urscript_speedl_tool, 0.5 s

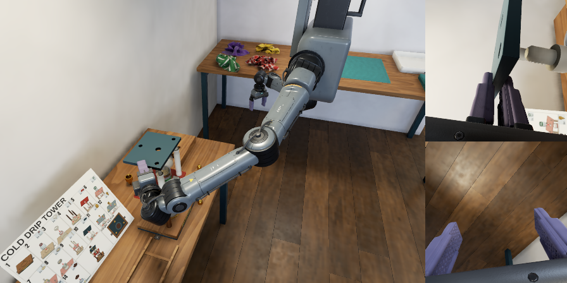R 290 972 1600, 0 100 0, -85 0 -53, 94. L -249 660 698, -38 1 93, 1 100 -1, 12. Base. Camera 1763, -1 62 78, 100 1 0

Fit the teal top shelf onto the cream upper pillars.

speedl(in_tool([0.000, 0.000, 0.000, 0.00, 0.00, 0.00]), a=5) # right
rq_move(0) # right
speedl(in_tool([0.005, 0.013, -0.008, 0.02, -0.03, 0.02]), a=5) # left
rq_move(255) # left
set_base([0.000, 0.000, 0.000])
